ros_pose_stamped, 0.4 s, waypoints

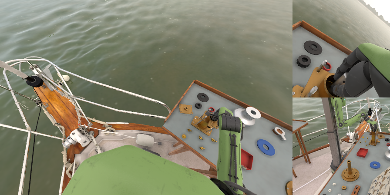R 494 -309 184, 14 -7 -99, 89 -43 15, 10, tips 15 31 125, 24 55 126, 6 57 126, -10 40 66. Base. Camera 116 24 772, 52 19 -83, 34 -94 0
pose: {position: {x: 0.4940, y: -0.3088, z: 0.1836}, orientation: {x: 0.844, y: 0.531, z: 0.042, w: 0.065}}
gripper: {position: 0.0097}
thumb: {thumb_x: 0.0150, thumb_y: 0.0313, thumb_z: 0.1247}
index: {index_x: 0.0238, index_y: 0.0554, index_z: 0.1259}
middle: {middle_x: 0.0064, middle_y: 0.0566, middle_z: 0.1255}
ring: {ring_x: -0.0097, ring_y: 0.0404, ring_z: 0.0657}
base: {forward: 0.0000, left: 0.0000, turn_left: 0.000}

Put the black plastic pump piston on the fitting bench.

pose: {position: {x: 0.4940, y: -0.3093, z: 0.1900}, orientation: {x: 0.845, y: 0.529, z: 0.041, w: 0.066}}
gripper: {position: 0.0000}
thumb: {thumb_x: 0.0153, thumb_y: 0.0423, thumb_z: 0.1226}
index: {index_x: 0.0229, index_y: 0.0533, index_z: 0.1243}
middle: {middle_x: 0.0059, middle_y: 0.0513, middle_z: 0.1239}
ring: {ring_x: -0.0097, ring_y: 0.0404, ring_z: 0.0607}
base: {forward: 0.0001, left: 0.0000, turn_left: 0.000}
